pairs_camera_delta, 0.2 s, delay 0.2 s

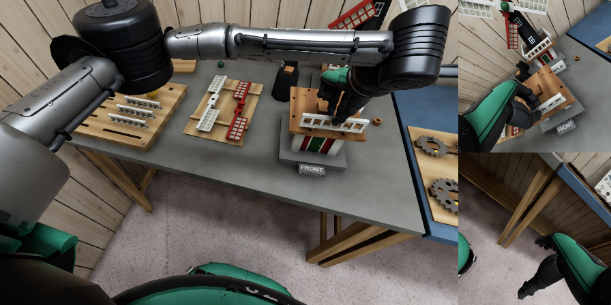R 469 484 432, 2 58 82, 29 -78 55, 96, tips 15 -12 123, 21 106 124, 4 106 125, -13 107 122, -28 104 102. L 228 -77 431, 0 57 82, -18 81 -56, 4, tips 15 -36 124, 23 -56 125, 6 -56 125, -10 -43 56, -22 -42 51. Base. Head 17 49. Camera 1316, -3 -59 -81

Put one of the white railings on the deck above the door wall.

R: thumb thumb_x=+0 thumb_y=+0 thumb_z=+0 index index_x=+0 index_y=+0 index_z=+0 middle middle_x=+0 middle_y=+0 middle_z=+0 ring ring_x=+0 ring_y=+0 ring_z=+0 little little_x=+0 little_y=+0 little_z=+0 | L: position x=+0 y=+5 z=+7 grip=-4 thumb thumb_x=+1 thumb_y=-8 thumb_z=-2 index index_x=-1 index_y=+4 index_z=-1 middle middle_x=-1 middle_y=+4 middle_z=-2 ring ring_x=+0 ring_y=+0 ring_z=+0 little little_x=+0 little_y=+0 little_z=+0 | base forward=+0 left=+0 turn_left=+0.0 | head pan=-0.2 tilt=-0.1
